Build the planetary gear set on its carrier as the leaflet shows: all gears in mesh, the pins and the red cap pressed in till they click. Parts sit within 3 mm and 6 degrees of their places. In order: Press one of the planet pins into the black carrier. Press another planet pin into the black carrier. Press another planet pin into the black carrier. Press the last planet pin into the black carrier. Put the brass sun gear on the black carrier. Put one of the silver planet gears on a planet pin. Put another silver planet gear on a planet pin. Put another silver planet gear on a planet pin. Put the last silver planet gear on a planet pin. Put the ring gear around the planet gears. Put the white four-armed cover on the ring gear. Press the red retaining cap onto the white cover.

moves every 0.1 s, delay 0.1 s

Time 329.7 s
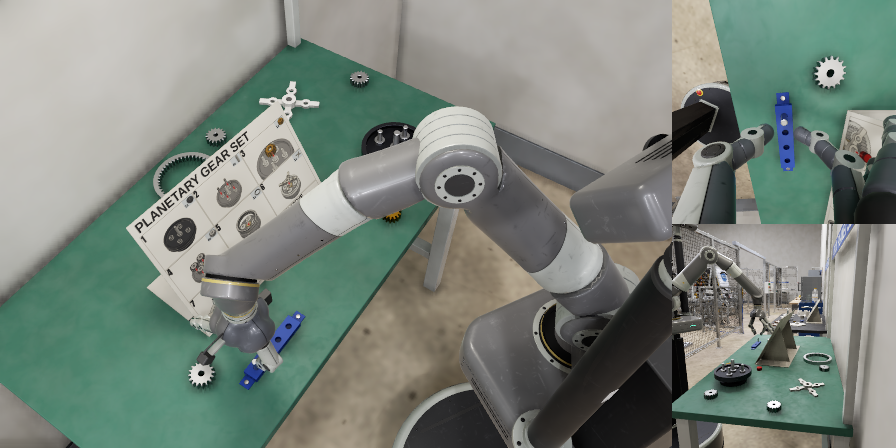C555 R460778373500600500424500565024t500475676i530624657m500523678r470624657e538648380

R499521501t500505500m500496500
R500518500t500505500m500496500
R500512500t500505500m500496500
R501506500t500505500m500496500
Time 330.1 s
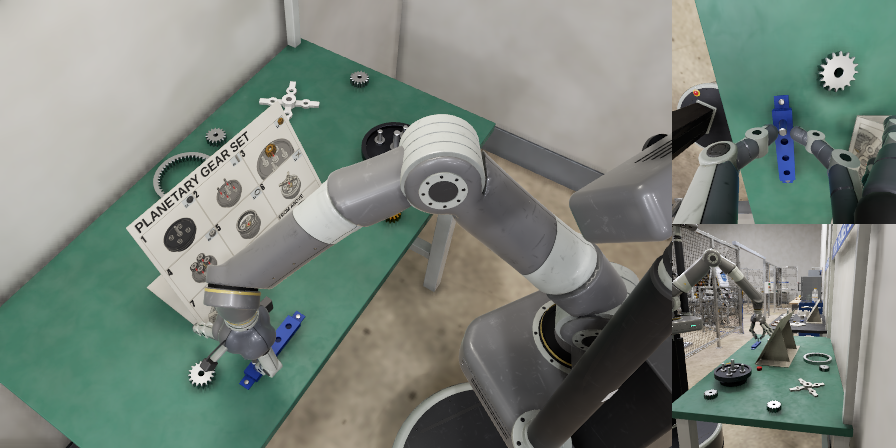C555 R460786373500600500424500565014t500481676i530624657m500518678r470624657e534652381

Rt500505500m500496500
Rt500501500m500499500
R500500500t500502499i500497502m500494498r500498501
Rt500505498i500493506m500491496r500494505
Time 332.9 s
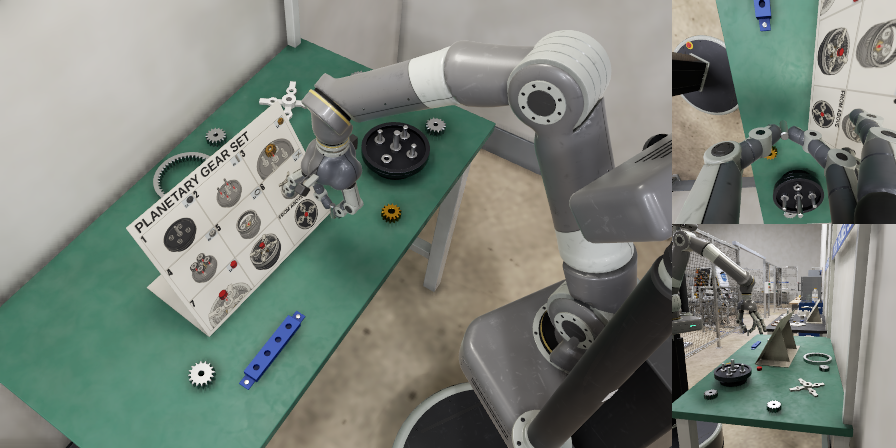C555 R500754446499600500424500565007t500484676i530594676m500515678r470595676e570633399

R525488544
R524489544
R524489545
R524491545
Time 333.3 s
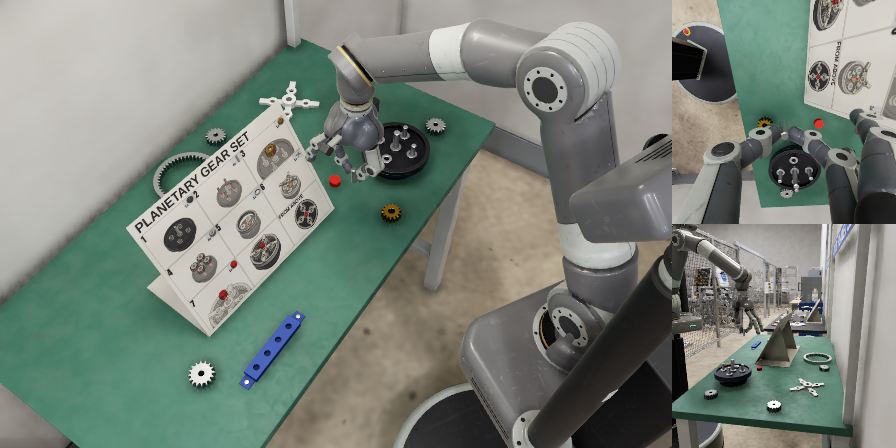C555 R511749465500600500424500565007t500484676i530594676m500515678r470595676e574634405

R525495545
R524501545500499500500
R524510543
R522519540
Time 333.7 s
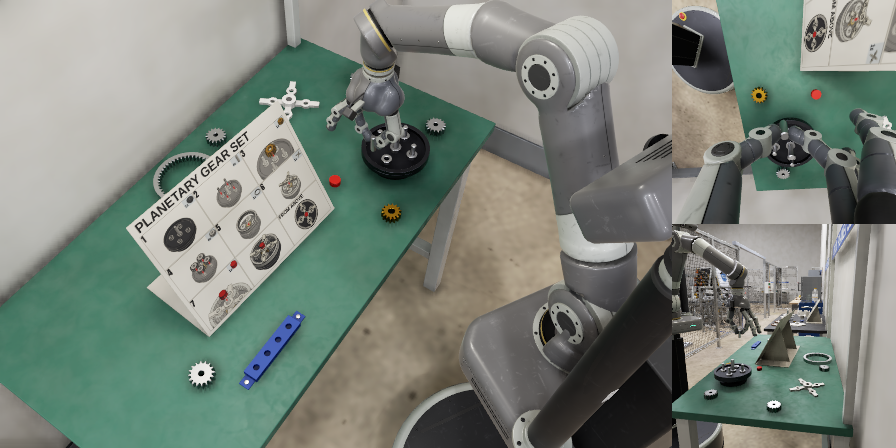C555 R521747485500600499424500565007t500484676i530594676m500515678r470595676e576638413

R518531533
R513540524
R508542514
R504539506
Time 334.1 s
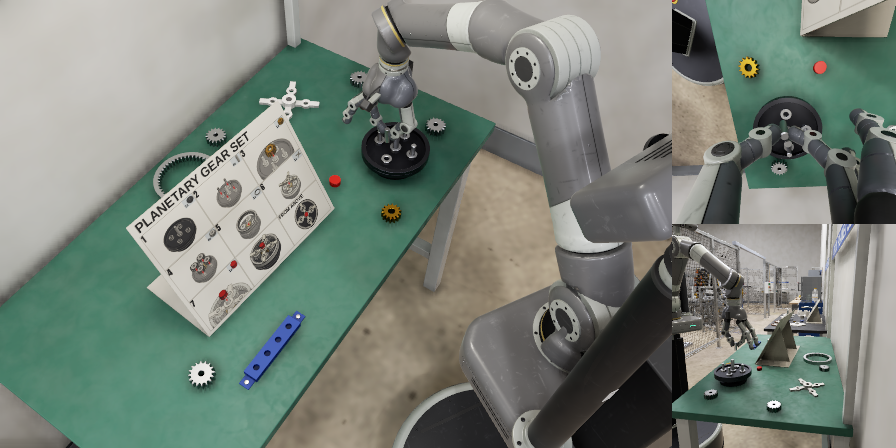C555 R530760500500600499424501564007t500484676i530594676m500515678r470595676e576647425

R501530501
R500520500
R499510500
R500503499
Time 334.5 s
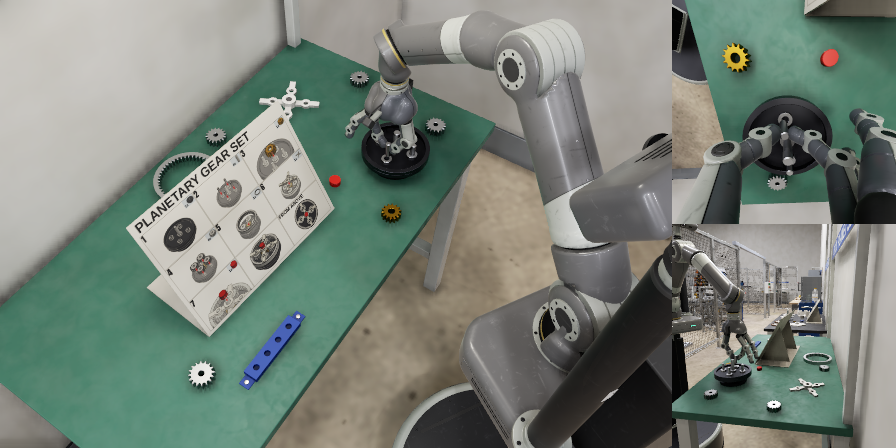C555 R531773502500600499424501564007t500484676i530594676m500515678r470594676e574652430

hold
hold
R500501500503500503500
R499503500506500505500
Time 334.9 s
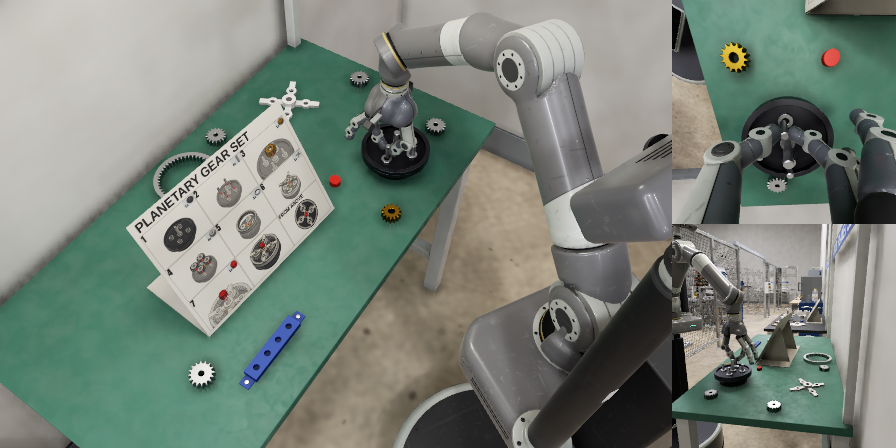C555 R531774502500600500424500564007t500484676i530594676m500515678r470594676e574652430

R501504499
R501504499
R500504499
R501503499
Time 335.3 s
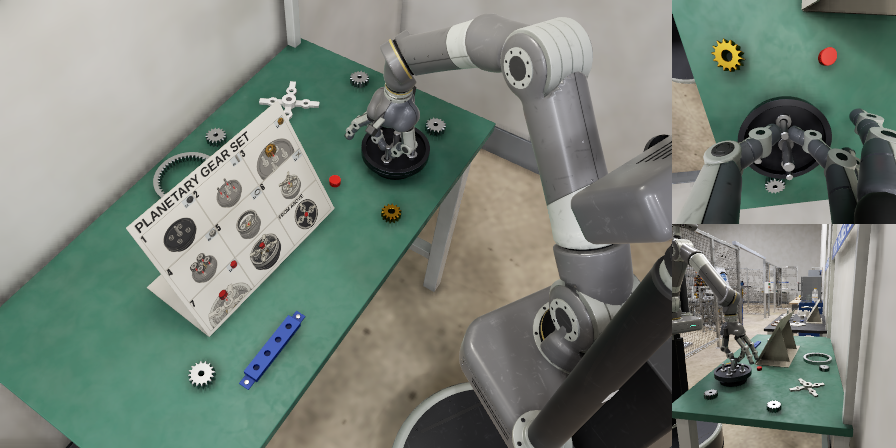C555 R531776502495600505424493564007t500484676i530594676m500515678r470594676e576650429

hold
hold
R500501500
hold
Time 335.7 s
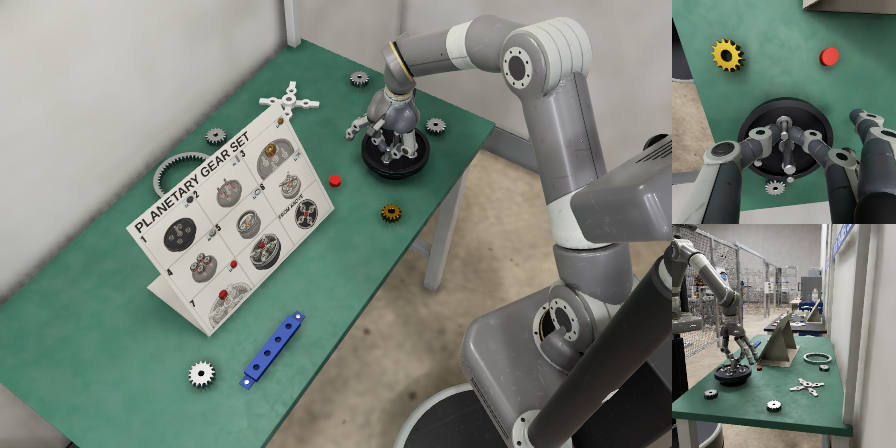C555 R531776501495600505424493564007t500484676i530594676m500515678r470594676e576650429

Rt500508497i500502499m500489496r500502499
R501501499t500514494i500505498m500479491r500505498
R501502499t500520490i500504498m500470484r500504498
R501504499t500520490i500501500r500501500
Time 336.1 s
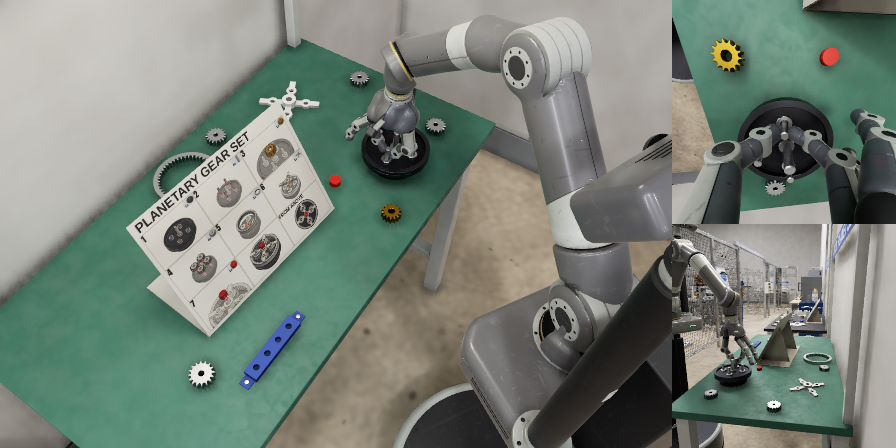C555 R531776501495600505424493564006t500485676i530596675m500515678r470596675e576650429

R501505499i500498501m500470484r500498501
R501506500i500497501m500470485r500497501
R501508500r500497501
R500509500
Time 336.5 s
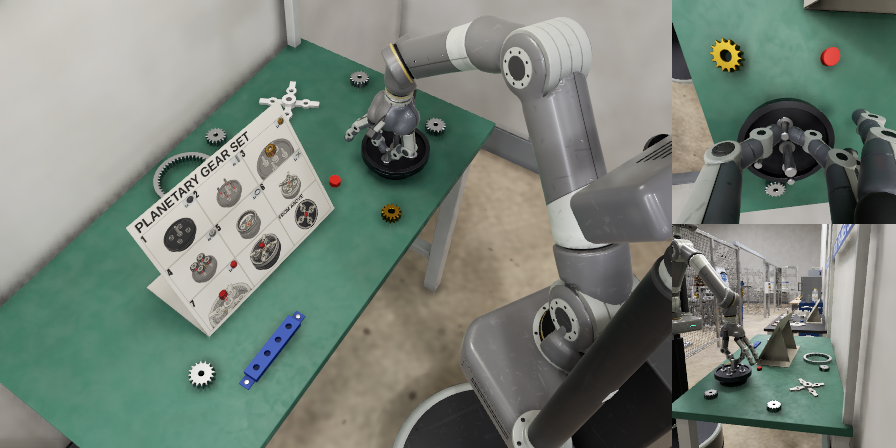C555 R531777501495600505424493564005t500486675i530596676m500514677r470596676e576650430

R500509499
R501509499
hold
hold
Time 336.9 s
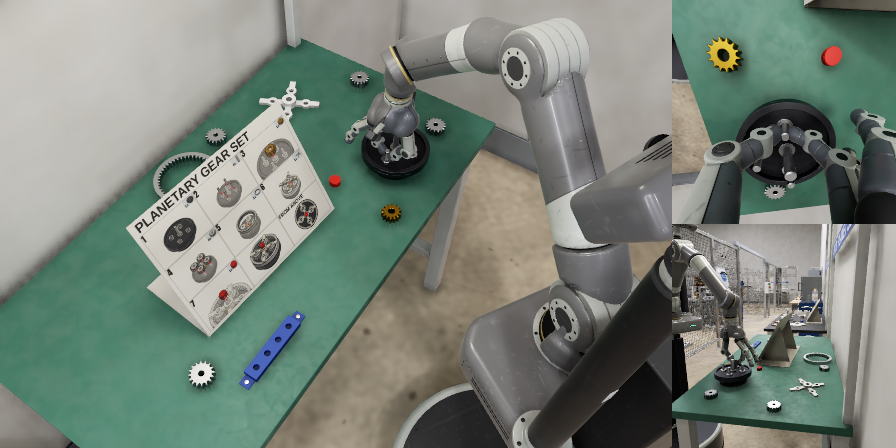C555 R531779501495600505424493564005t500486675i530595676m500515677r470595676e576651430

R500503499500500500500t500509496m500484494
R500500500t500499500m500499500
R500499500t500499500m500501500
R500497500t500498500m500502500
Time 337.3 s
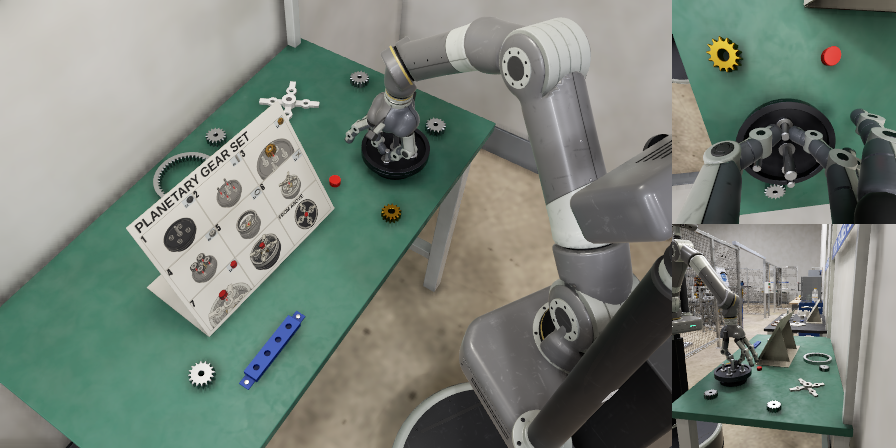C555 R531778501495600506424492564008t500485675i530595676m500516678r470595676e576651430

R500488500499500498500t500497500m500503500
R499479497497500497500t500491500i500508496m500507500r500508496
R500483481496499497500t500482501i500519490m500516500r500516491
R501493463497497497500t500476501i500520488m500522500r500517490
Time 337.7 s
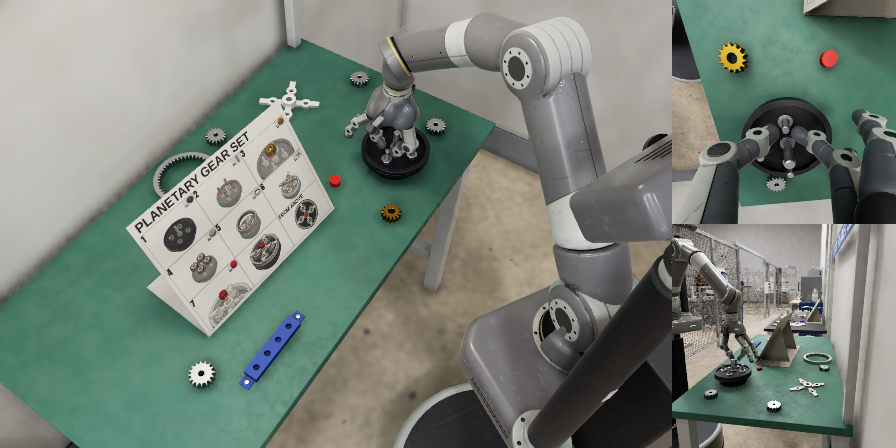C555 R531773500498600503424496564019t500479675i530600674m500522678r470599674e576649428

R502504452498495498500t500478500i500518488m500519500r500516490
R502512450499495499500i500512491r500512492
R502517454499495499500i500507494r500510492
R501517460499496500500t500497500i500503497r500507494
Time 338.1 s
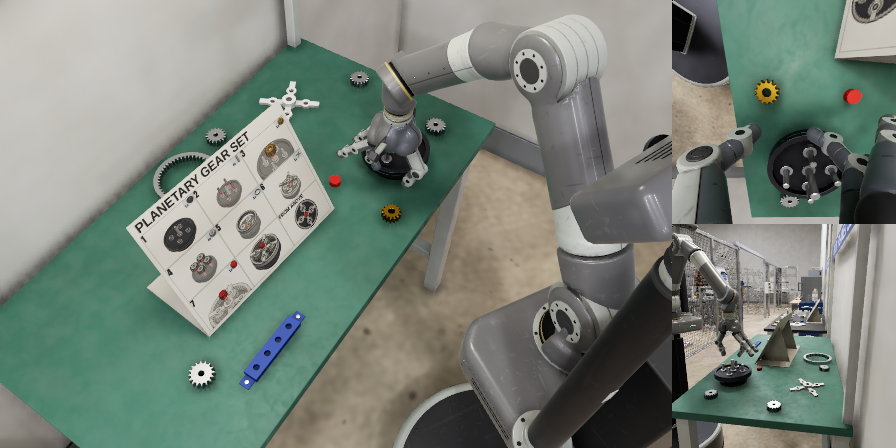C555 R532775479500600501419499559063t500456676i530622659m500542678r470619662e576642420

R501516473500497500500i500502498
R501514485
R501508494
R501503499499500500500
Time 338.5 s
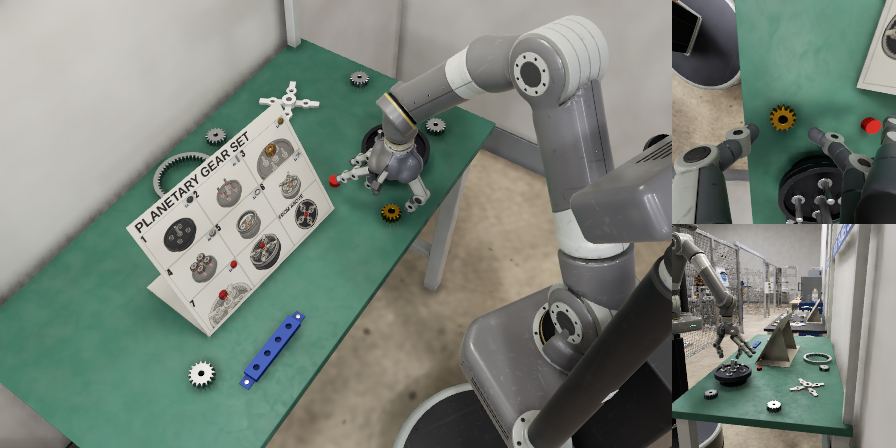C555 R532782469500600501417500556065t500455676i530624657m500543678r470624657e575640416

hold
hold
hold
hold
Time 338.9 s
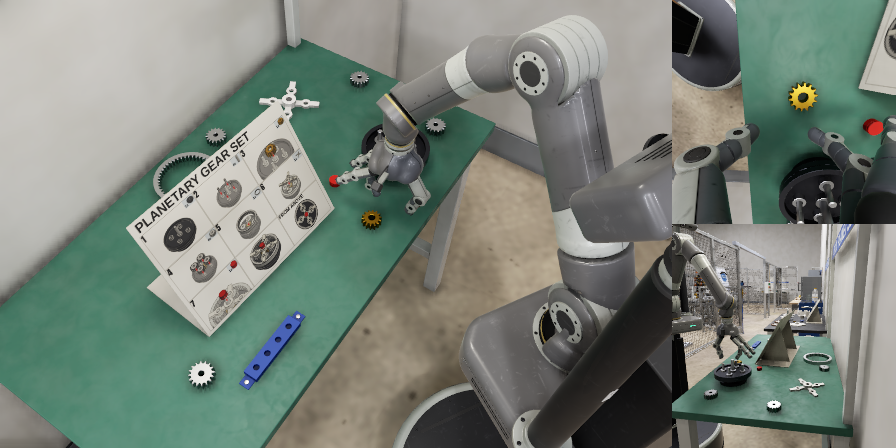C555 R532782469500600500417500556065t500455676i530624657m500543678r470624657e575641417

R497493499500506500500
R493487497500512500500
R488490495500516500500
R484498493500517500500
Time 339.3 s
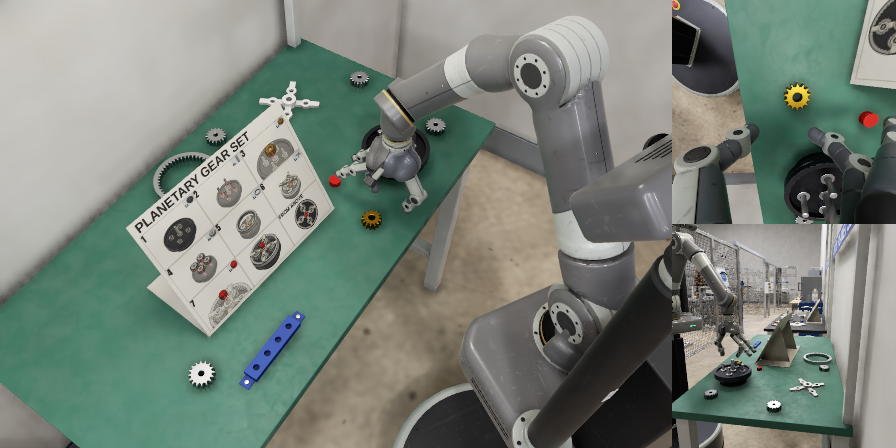C555 R530779468500600500424500565065t500455676i530624657m500543678r470624657e575640415

R482504493500518500500
R483506493500517500500
R485507493500514500500
R489507495500510500500
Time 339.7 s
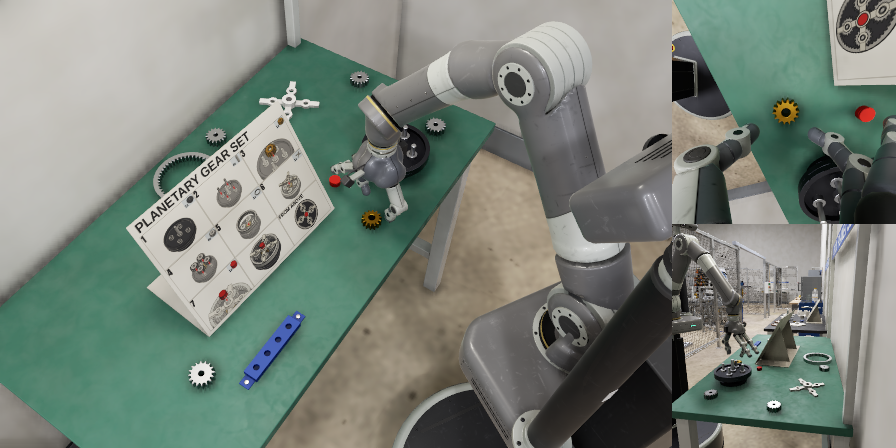C555 R523780465500600500444500583065t500455676i530624657m500543678r470624657e569641413

R494505497500505500500
hold
hold
hold
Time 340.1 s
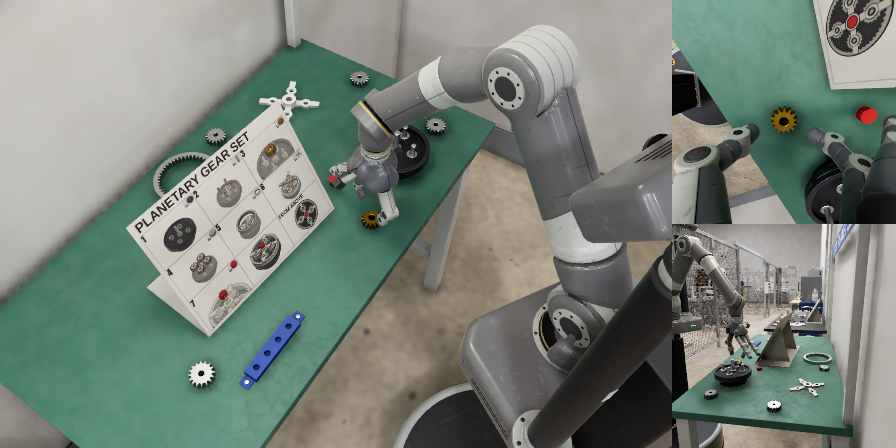C555 R520782464500600500450500587065t500455676i530624657m500543678r470624657e566642413

R500507501t500505500m500495500
R500514502
R500519502t500505500m500495500
R500520500500501501500t500505500m500495500
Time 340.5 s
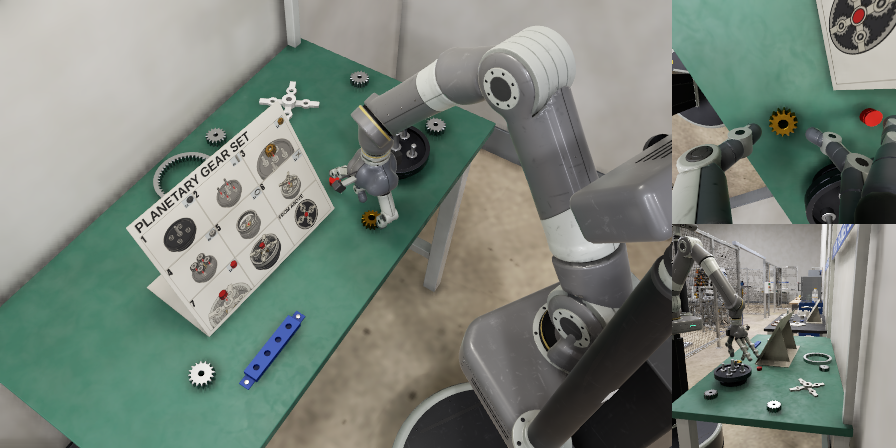C555 R520786464500600500450500587058t500458676i530624657m500540678r470624657e565643414

R500517500t500505500m500495500
R501513500t500505500m500495500
Rt500505500m500495500
Rt500505500m500495500
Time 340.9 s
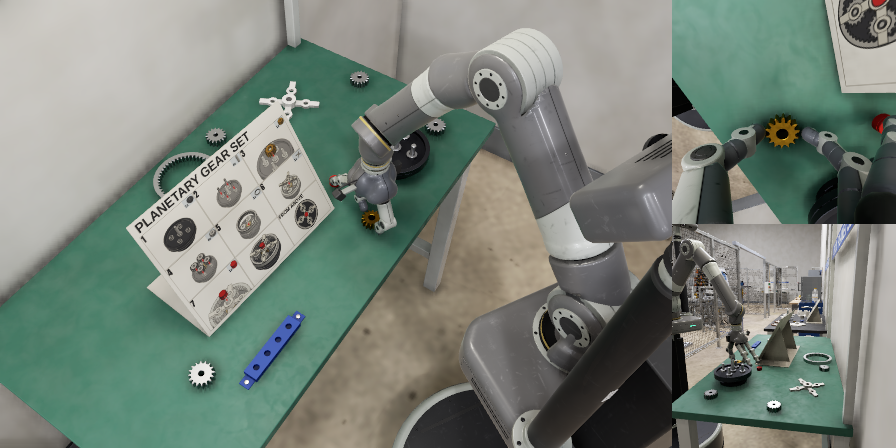C555 R520793464500600500451500587047t500463676i530624657m500534678r470624657e563647418

R500500500t500501500m500495500
Rt500499500m500495500
R500500500t500504499i500499501m500494499r500499501
Rt500510498i500493506m500489497r500493506
Rt500514496m500483494
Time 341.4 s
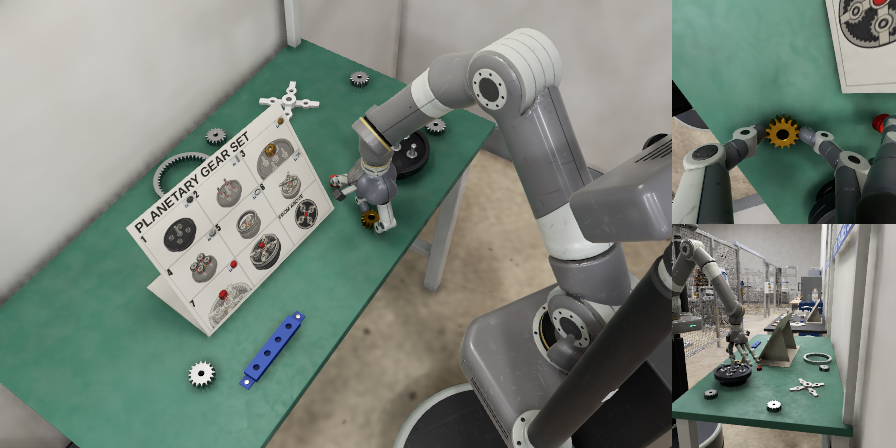C555 R520793465499600500451500587042t500464676i530624657m500530678r470624657e563647418

Ri500492506r500492506
R500498500t500513497i500492506m500482495r500492506
R500488500500500499500i500492506r500492506
R501476502500501499500i500492505r500492505
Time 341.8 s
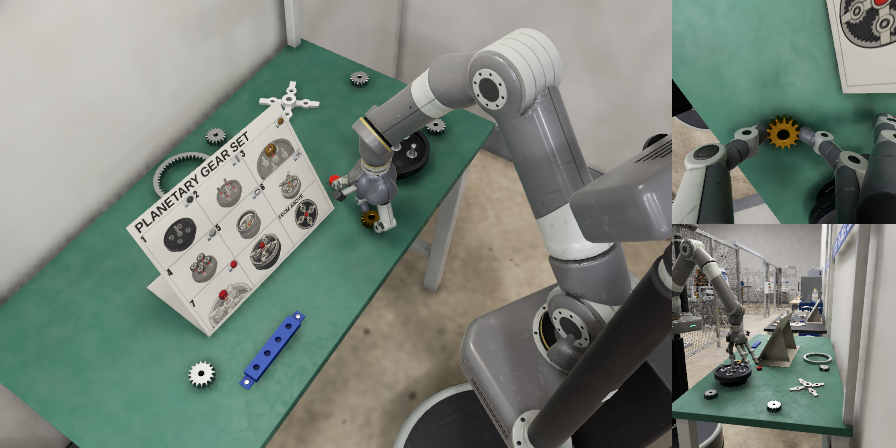C555 R520793464499600500451500587039t500467675i530615665m500529678r470615665e563647418

R503464510500503500500i500492505m500482494r500492505
R506458519500506500500i500492505m500481494r500492505
R510460531500507500500i500492505r500492505
R512467539499508500500i500493503r500493504
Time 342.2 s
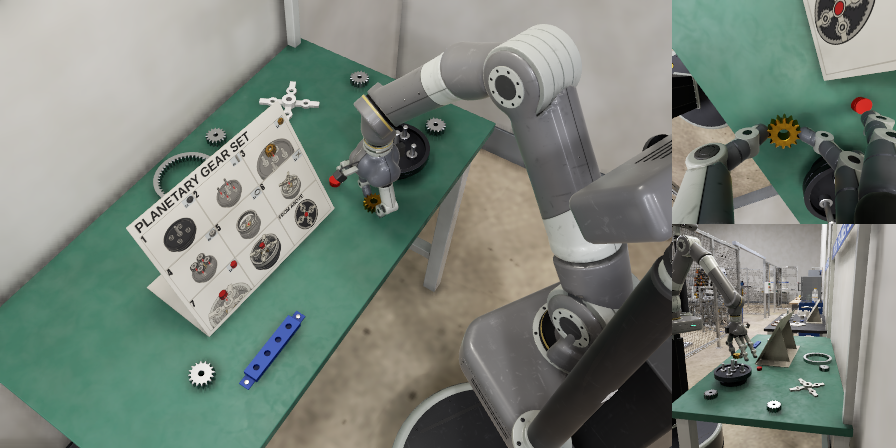C555 R522779469500600500455500589039t500467676i530605671m500530678r470605671e567642413

R515474545499508500500
R516480548500508499500i500497501
R516483549500508499500i500497501r500498501
R515486549500508500500
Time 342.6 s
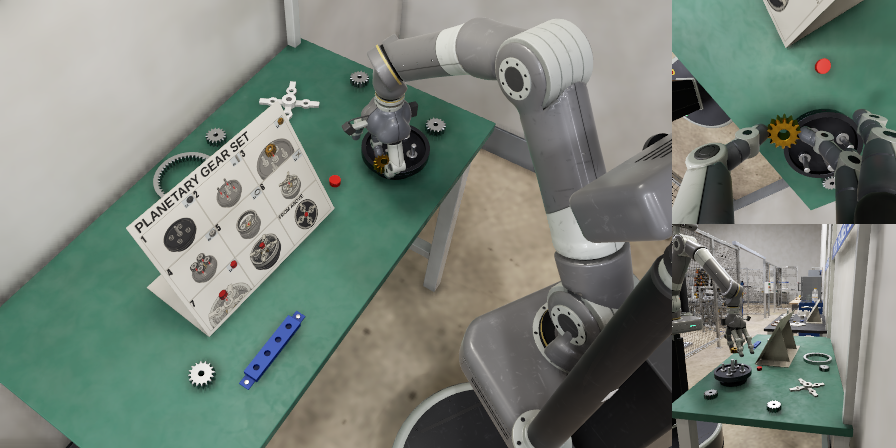C555 R528767488500600500466500594039t500467676i530598675m500530678r470599675e571643418

R515491546501507500500
R514495540501505500500
R510502528500503500500
R505508516
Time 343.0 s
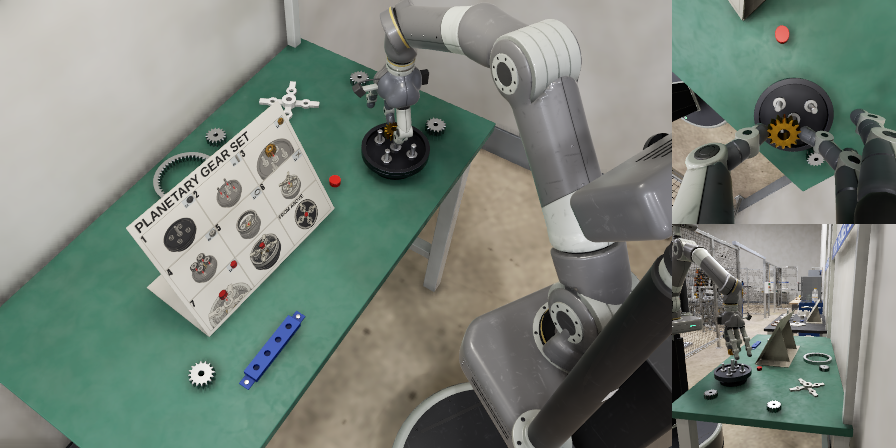C555 R534763508501600500476501597039t500467676i530595676m500530678r470597676e571650427

R502507506501501500500
hold
hold
R500499500
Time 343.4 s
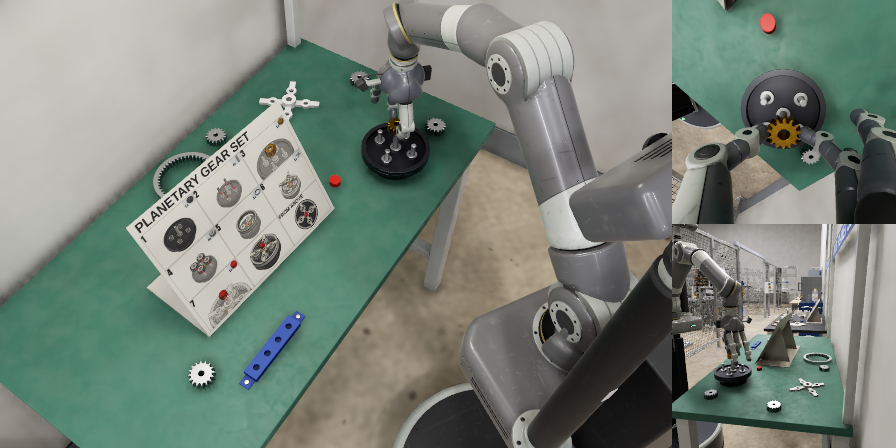C555 R536765512501600500478501598039t500467676i530595676m500530678r470597676e571653430

hold
R501502500
R501504499500499500500
R501505499
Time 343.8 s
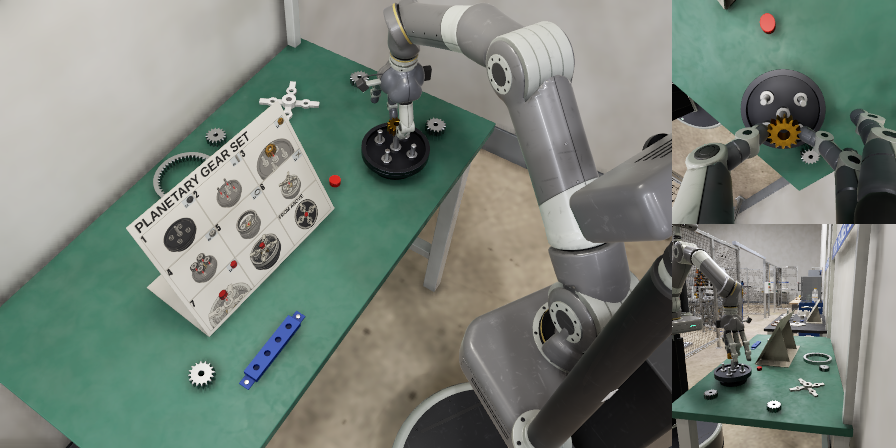C555 R536765512501600500478500598039t500467676i530595676m500530678r470597676e571653430

R500506500
R500510500
R500514500
R500517500
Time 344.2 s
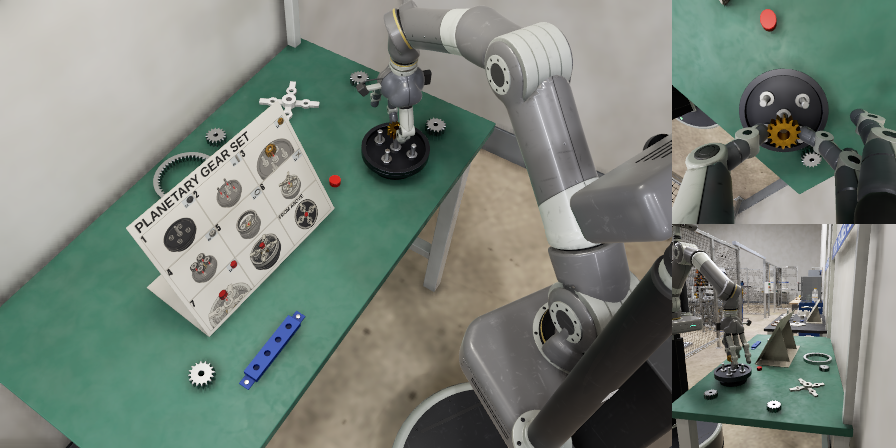C555 R536769512501600500477500597039t500467676i530595676m500530678r470597676e571654431

R500518500
R500516500
R500514500
R500509500
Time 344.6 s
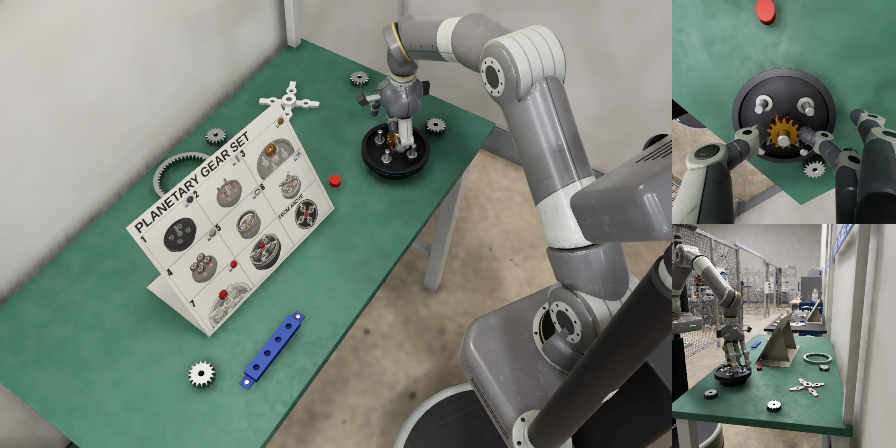C555 R536777512501600499477501597039t500467676i530595676m500530678r470597676e570657434

R500505500
R500502500
hold
hold
